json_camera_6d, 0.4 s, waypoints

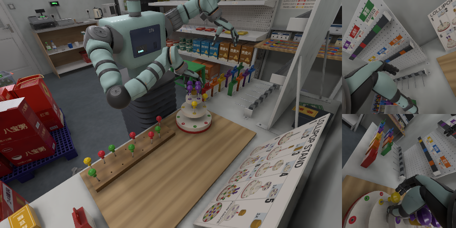R 110 -120 811, 9 87 49, 99 -15 7, 39, tips 12 14 105, 18 65 106, 4 65 105. L 250 -327 763, 7 79 61, -96 -12 26, 81, tips 13 10 103, 18 -89 104, 3 -90 105. Base. Camera 577, -7 -79 -61
{"right": {"position": [0.110, -0.120, 0.811], "rotation": [-0.133, -0.474, 0.871, 0.987, -0.147, 0.071], "gripper": 0.039, "thumb": [0.012, 0.014, 0.105], "index": [0.018, 0.065, 0.106], "middle": [0.004, 0.065, 0.105]}, "left": {"position": [0.250, -0.327, 0.763], "rotation": [-0.277, 0.599, -0.751, -0.958, -0.117, 0.260], "gripper": 0.081, "thumb": [0.013, 0.010, 0.103], "index": [0.018, -0.089, 0.104], "middle": [0.003, -0.090, 0.105]}, "base": [0.000, 0.000, 0.000]}

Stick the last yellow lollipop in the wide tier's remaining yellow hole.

{"right": {"position": [0.088, -0.165, 0.777], "rotation": [-0.188, -0.455, 0.871, 0.977, -0.175, 0.119], "gripper": 0.040, "thumb": [0.012, 0.012, 0.104], "index": [0.018, 0.066, 0.106], "middle": [0.004, 0.066, 0.105]}, "left": {"position": [0.250, -0.327, 0.763], "rotation": [-0.277, 0.599, -0.751, -0.958, -0.117, 0.260], "gripper": 0.081, "thumb": [0.013, 0.010, 0.103], "index": [0.018, -0.089, 0.104], "middle": [0.003, -0.090, 0.105]}, "base": [0.000, 0.000, 0.000]}
